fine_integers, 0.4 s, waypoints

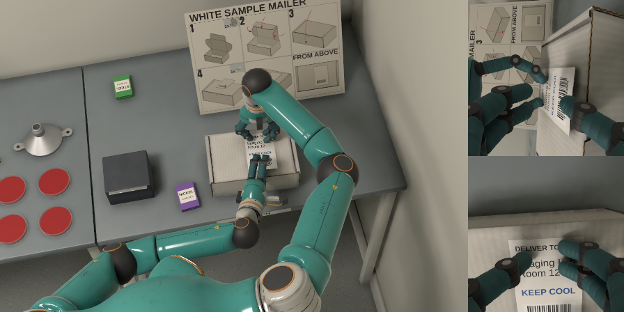R 577 -275 97, 2 1 -100, -7 -100 -1, 24, tips 0 -22 145, 12 19 146, -12 19 146. L 471 -267 117, 89 -34 -32, -33 1 -94, 26, tips 0 22 146, 12 -21 146, -12 -21 147. Base. Camera -409 -135 1659, 51 -4 -86, -16 -98 -6
57684,-27460,9713,-31315,1052,-234,2433,0,-2213,14527,1151,1941,14631,-1152,1919,14650,47092,-26658,11716,-13134,17037,-13186,2600,0,2208,14561,1151,-2098,14650,-1152,-2105,14697,0,0,0

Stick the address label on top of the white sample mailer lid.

57465,-27435,9612,-31267,1057,-93,2787,0,-2284,14659,1152,2341,14768,-1152,1970,14700,45261,-25224,11968,-13577,16468,-12815,4250,0,3208,14561,1152,-3098,14650,-1151,-3105,14697,7,-4,1
